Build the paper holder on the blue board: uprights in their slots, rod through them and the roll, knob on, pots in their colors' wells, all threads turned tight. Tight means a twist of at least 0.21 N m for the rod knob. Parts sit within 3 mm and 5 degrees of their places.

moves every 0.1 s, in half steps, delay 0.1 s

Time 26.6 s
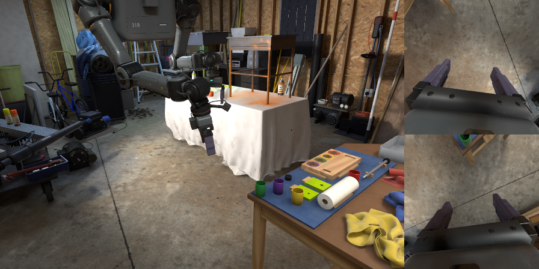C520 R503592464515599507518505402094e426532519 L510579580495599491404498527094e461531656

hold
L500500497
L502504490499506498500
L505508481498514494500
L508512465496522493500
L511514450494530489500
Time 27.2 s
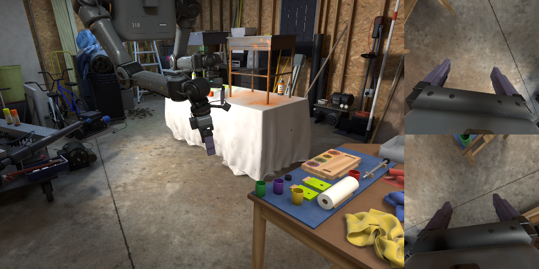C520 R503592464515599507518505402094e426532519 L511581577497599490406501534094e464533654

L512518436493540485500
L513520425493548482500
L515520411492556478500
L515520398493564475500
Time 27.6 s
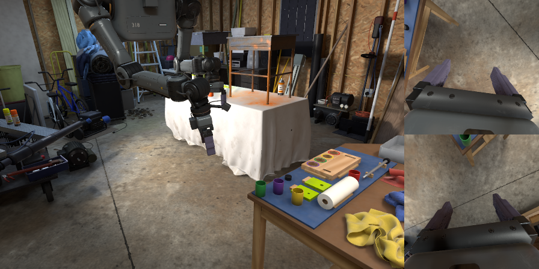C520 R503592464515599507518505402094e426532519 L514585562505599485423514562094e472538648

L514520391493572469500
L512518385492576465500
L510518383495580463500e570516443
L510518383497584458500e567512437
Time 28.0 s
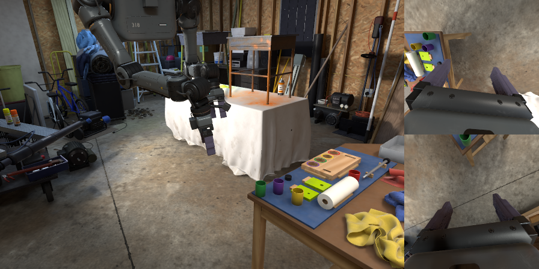C520 R503592464515599507518505402094e426532519 L517590537518595474473530592094e489542637

L510520383497588456500e573506440
L514522391500590453500e578498441
L518524402505590452500e578490441
L524528413508588450500e578482441
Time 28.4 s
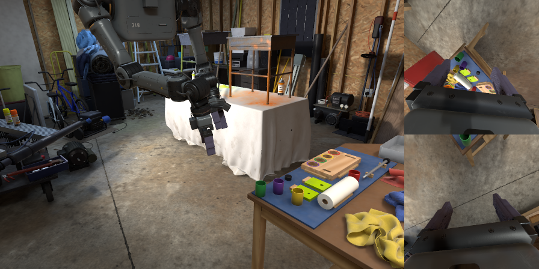C520 R503592464515599507518505402094e426532519 L520594513528587459546525585094e507542623

L536532427512584449500e580474443
L550534441515580449500e578468447
L563534454518578452500e576462451
L577532468522572454500e573456456
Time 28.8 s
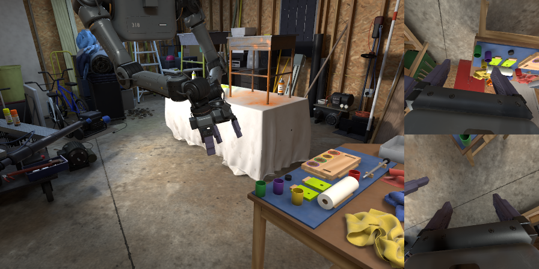C520 R503592464515599507518505402094e426532519 L530602497532580450591489540094e525535611

L591528482523566455500e568454460
L600524493524558457500e562452465
L606518504525552461500e556452470
L608508509525544467500e549452475
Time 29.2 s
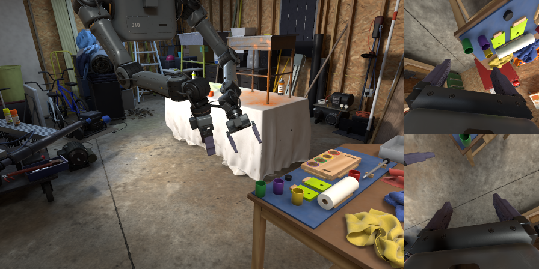C520 R503592464515599507518505402094e426532519 L550608494534579449589455489094e539524603

L606502516523538471500e543454480
L600498519521532475500e537458482
L590494522519524479500e530464486
L577492522517520483500e525468490
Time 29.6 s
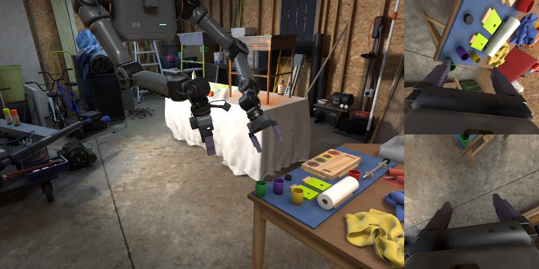C520 R503592464515599507518505402094e426532519 L573608498537580453570442458094e547515600

L562492519514516489500
L547492513511510491500
L528494508506506495500
hold
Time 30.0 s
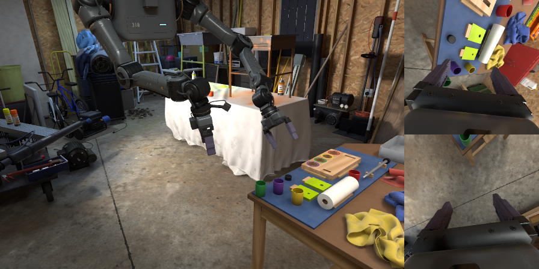C520 R503592464515599507518505402094e426532519 L586606502539581456560442445094e550511598

L501500502
hold
L500500500
hold
R500500497497498500500
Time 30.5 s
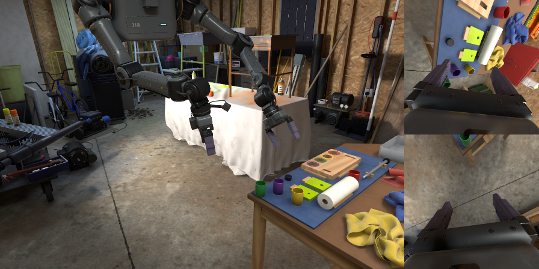C520 R503592464515599508518505402094e426532519 L587606502539581456559442445094e550511599

R503498487492492499500
R504494471486484499500
R506490454476472499500
R509486441466462499500
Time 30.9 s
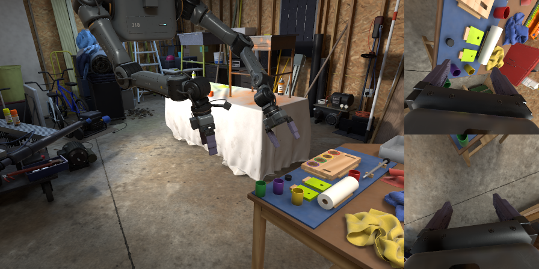C520 R505591458515599498531493405094e425531515 L587606502539581456560442445094e550511599

R510484433457452501500
R509482426453442505500e469494453
R508482421451432509500e467492450
R505486424447424515500e460488442
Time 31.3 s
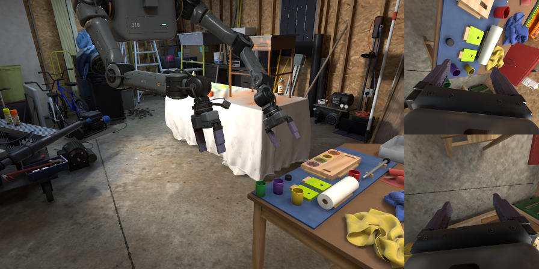C520 R507587442519594471568466435094e418530504 L587606502539581456560442445094e550511599

R497494427447420520500
R487504436449418526500
R475514441451418532500
R459524446455418537500
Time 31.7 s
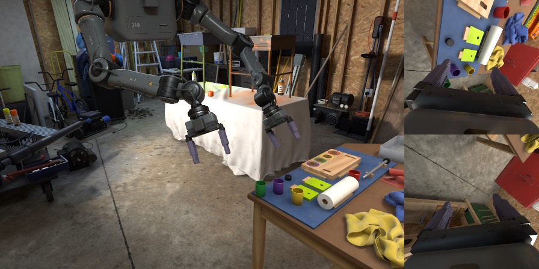C520 R504588427527582449595470503094e408525490 L587606502539581456560442445094e550511599

R444534453462422539500
R429542457469426541500
R420548462475432542500e446466456
R412546466478440539500e449464459
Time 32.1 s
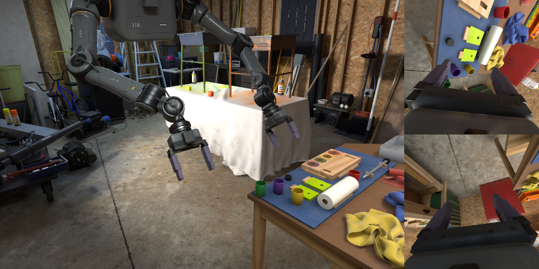C520 R490597417533577446580507560094e395518479 L587606502539581456560442445094e550511599

R410542473484450534500e451468468
R414538480490458532500e458474477
R428530484493468526500e468480483
R446524490497478518500e477484488
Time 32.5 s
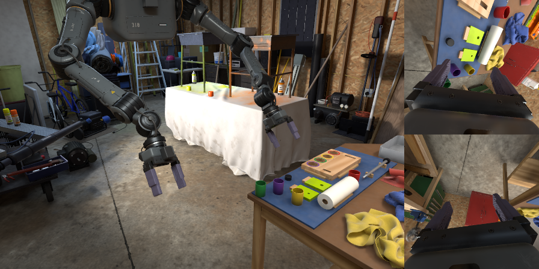C520 R471605412532580449552531580094e386512473 L587606502539581456560442445094e550511599

R467514494498486510500
R486504496498494504500
R496502498
R500500500
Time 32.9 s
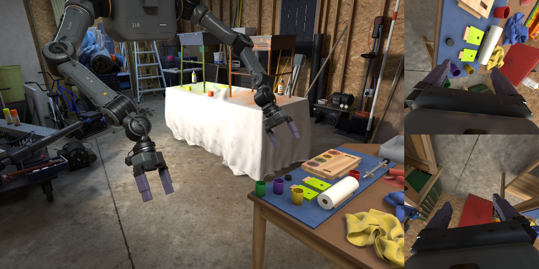C520 R466607411531581450545534583094e384511472 L587606502539581456560442445094e550511599

hold
hold
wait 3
Re495504497 L500498500e505502503
Le508506504
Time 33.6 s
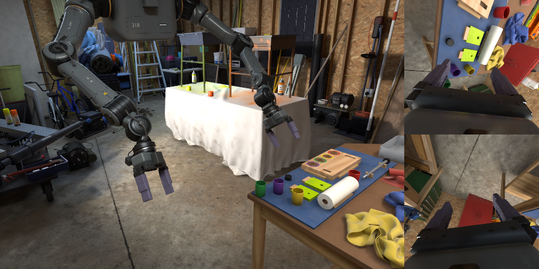C520 R467607411531581450545534583094e383511472 L587606502539581456560442445094e551511599

Re491508495 Le507508505
R500498500e492508496 Le505510506
Re491510495 Le506510508
Re491512495 Le508512506
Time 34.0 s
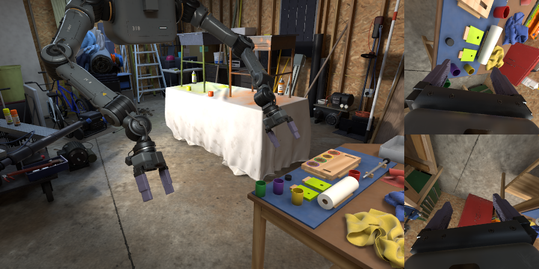C520 R466607411531581450545534583094e381513471 L587606502539581456560442445094e552513600

Re489514493 Le509514508
Re489516493 Le509514508
Re488516495 Le509516508
Re488518495 Le509518508
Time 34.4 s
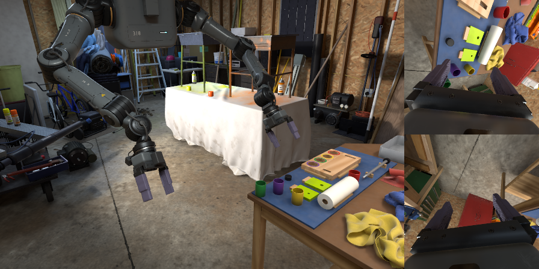C520 R466607411531581450545534583094e379517470 L587606502539581456560442445094e554516602

Re489520493 Le509520508
Re489520493 Le509520508
Re489520493 Le509522508
Re489522493 Le509524508
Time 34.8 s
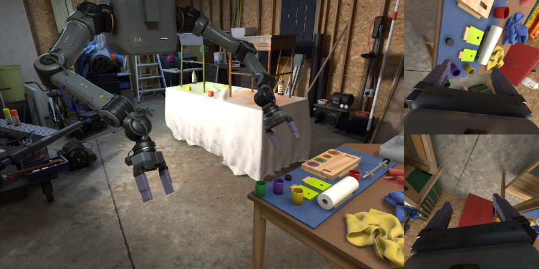C520 R466607411531581450545534583094e376521468 L587606502539581456560442445094e556521605

R500498500e489524493 Le509524508
Re489526493 Le509524508
Re492526494 Le508526506
Re492526494 Le508526506
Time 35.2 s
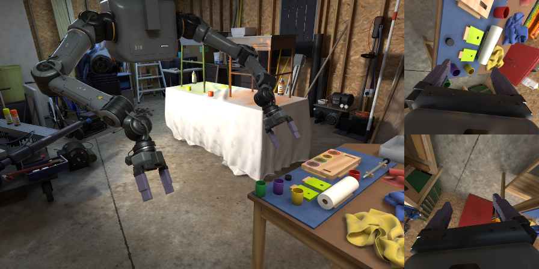C520 R466607411531581450545534583094e373527467 L587606502539581456559442445094e558526607

Re493526495 Le509526505
Re495528494 Le508526504
Re495528494 Le508526504
Re495528494 Le507528502
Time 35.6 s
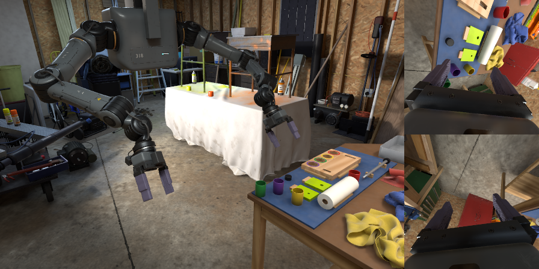C520 R466607411531581450545534583094e372533465 L587606502539581456559442445094e560532608

Re498528494 Le507528502
Re498528494 Le506528501
Re498528494 Le506528501
Re501528494 Le504528499
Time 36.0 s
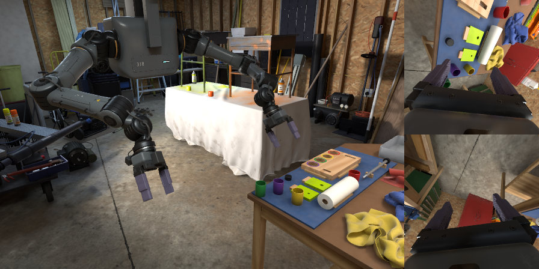C520 R466607411531581450545534583094e371539464 L587606502539581456560442445094e562538608

Re501526494 Le506526498
R502500499e502526493 Le506526498
Re503528495 Le505528496
Re503528495 Le505528496
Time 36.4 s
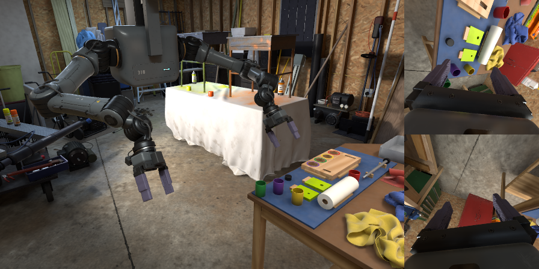C520 R466607411531581450545534583094e370545463 L587606502539581456560442445094e563545608

Re503528495 Le503528495
Re505526493 Le505526493
Re505526493 Le505526493
Re505528493 L500500500502500499500e505528493
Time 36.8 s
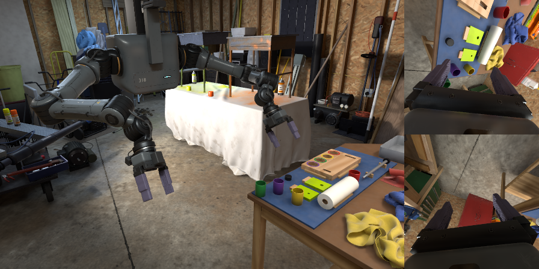C520 R466607411531581450545534583094e371551462 L587606502539581456560442445094e564551608

Re508528494 Le504528492
Re508526494 Le504526492
Re508526494 Le504524492
Re508526494 Le504526492
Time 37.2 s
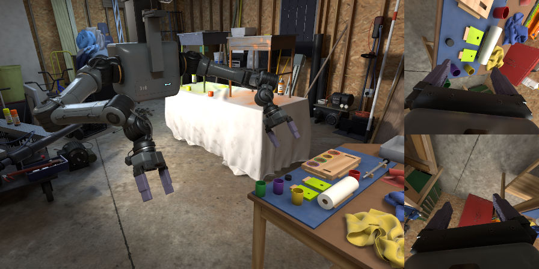C520 R466607411531581450545534583094e372557460 L587606502540581457559441445094e565556606

Re508526494 Le504526492
Re509524492 Le504524492
Re511524494 L500502500500500500500e504524492
Re509522495 Le502522493
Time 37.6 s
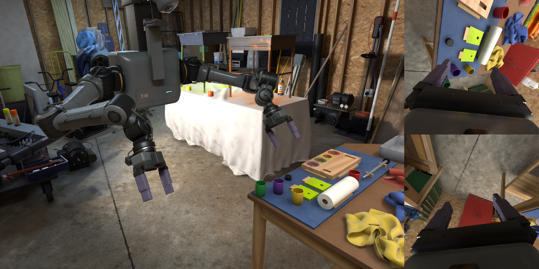C520 R466607411531581450545534583094e373563459 L587606502539581457559441445094e566562604

Re507518496 Le501518492
R500502500e507516496 Le502516493
Re507514496 Le502516493
Re507512496 Le502514493
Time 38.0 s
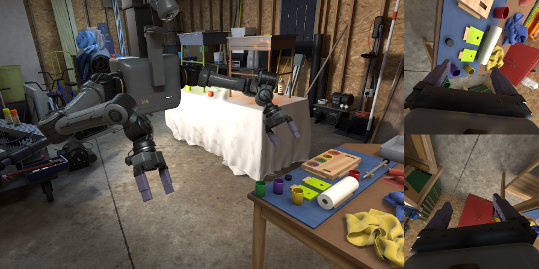C520 R466607411531581450545534583094e375567458 L587606502540581457559441445094e566566603

Re506512498 Le501512494
Re506512498 Le501510494
hold
Re503506497 Le500506497
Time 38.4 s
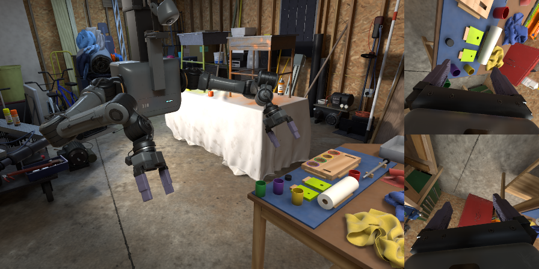C520 R466607411531581450545534583094e376569458 L587606502540581457559441445094e566568602

hold
Re503504497 Le502502499
hold
L500502500
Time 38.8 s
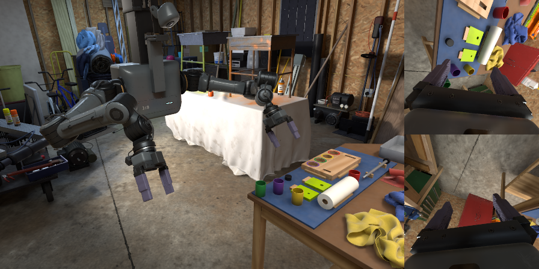C520 R466607411531581450545534583094e376570457 L587606502540581457559441445094e567569601

hold
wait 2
R500502500 B500500501
B501500505
B502501512
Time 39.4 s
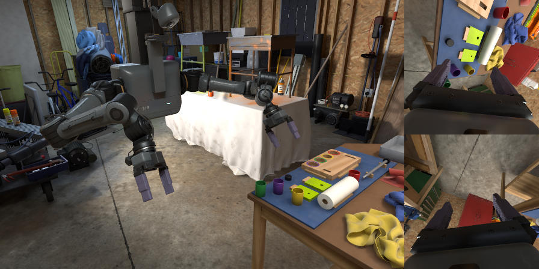C520 R467607411531581450545534583094e377570457 L587606502540581457559441445094e567568602

B503501520
B504502527
B505502533
B507502539
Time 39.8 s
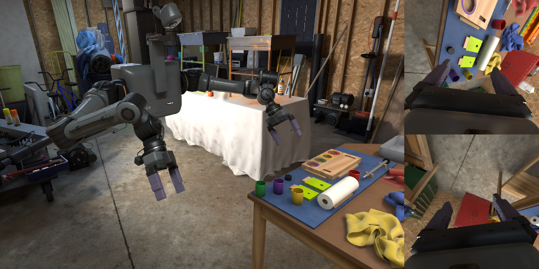C520 R480607413535581452539534586094e389570452 L594606513543581460563441449094e567568612

B508503546
B508503552
B509503557
B510504561
